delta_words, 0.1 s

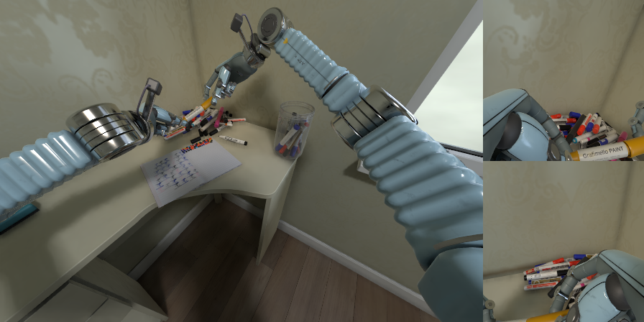R -92 196 516, -40 76 -52, -55 26 79, 0, tips 16 70 128, 24 98 127, 7 69 66, -10 65 57, -22 63 50. L -178 229 438, 64 58 50, 63 -3 -77, 0, tips 17 -75 127, 17 -100 127, 6 -68 79, -9 -64 57, -22 -63 50. Camera 383, 0 66 75, 100 0 0

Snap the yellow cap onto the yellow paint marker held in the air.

R left 9 down 3 near 8 ccw 1t502518494i497480494m500500500r500500500l500500500 L right 4 up 2 away 2 tipaway 0t500481492i505523492m500501497r499500500l500500500
